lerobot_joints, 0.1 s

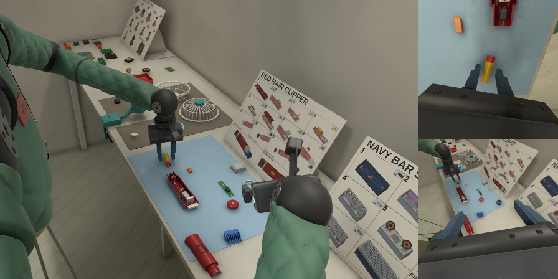R joints 9 70 -15 135 -89 44 -33, 578 -246 301, 38 76 -52, 92 -35 15, 110. L joints 32 62 -59 124 -123 85 -46, 542 309 23, 0 0 -100, -98 21 0, 34. Torso joints 757. Camera 189 -717 785, 38 75 -54, 90 -43 3
{"right_j1.pos": 8.7, "right_j2.pos": 70.0, "right_j3.pos": -15.2, "right_j4.pos": 135.3, "right_j5.pos": -89.0, "right_j6.pos": 43.8, "right_j7.pos": -33.1, "right_grip.pos": 100, "left_j1.pos": 31.6, "left_j2.pos": 61.9, "left_j3.pos": -58.7, "left_j4.pos": 124.2, "left_j5.pos": -122.9, "left_j6.pos": 85.2, "left_j7.pos": -45.6, "left_grip.pos": 31, "t1.pos": 757.3}

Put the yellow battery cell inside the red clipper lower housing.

{"right_j1.pos": 8.7, "right_j2.pos": 70.0, "right_j3.pos": -15.2, "right_j4.pos": 135.3, "right_j5.pos": -89.0, "right_j6.pos": 43.8, "right_j7.pos": -33.1, "right_grip.pos": 100, "left_j1.pos": 31.6, "left_j2.pos": 61.9, "left_j3.pos": -58.7, "left_j4.pos": 124.1, "left_j5.pos": -122.9, "left_j6.pos": 85.2, "left_j7.pos": -45.7, "left_grip.pos": 11, "t1.pos": 757.3}
